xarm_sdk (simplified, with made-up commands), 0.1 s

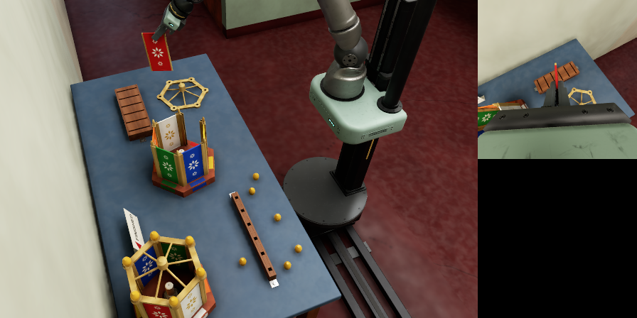R 660 -259 357, 61 -26 -75, -41 -91 -1, 3. Camera 852 1023 1202, -23 -60 -76, -93 36 0
arm.set_servo_cartesian([660.1, -258.7, 357.2, -178.9, -41.4, -24.8])
arm.set_gripper_position(25)

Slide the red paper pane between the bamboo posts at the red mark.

arm.set_servo_cartesian([635.3, -198.8, 366.6, -179.5, -41.5, -30.9])
arm.set_gripper_position(0)
